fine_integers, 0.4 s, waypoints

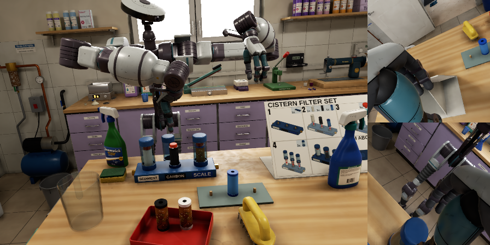R 557 91 177, 0 0 -100, -94 -33 0, 68, tips 21 13 154, 30 102 155, 6 102 154. L 505 475 352, 1 0 -100, -96 -26 -1, 46, tips 21 -25 153, 30 -91 155, 5 -92 154. Base. Camera 1613 166 522, -95 0 -31, 2 100 -7
55668,9076,17728,25585,-18198,-32,6825,2080,1348,15359,2988,10188,15471,559,10239,15417,50547,47490,35189,-24981,19044,-129,4632,2148,-2465,15300,2966,-9124,15498,541,-9152,15450,0,0,0

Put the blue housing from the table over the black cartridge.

55575,8789,12231,25541,-18213,-84,6836,2086,1359,15362,2994,10210,15473,564,10256,15419,50580,47507,35156,-24983,19045,-120,4642,2142,-2417,15302,2962,-9119,15500,544,-9156,15446,-8,-3,-1
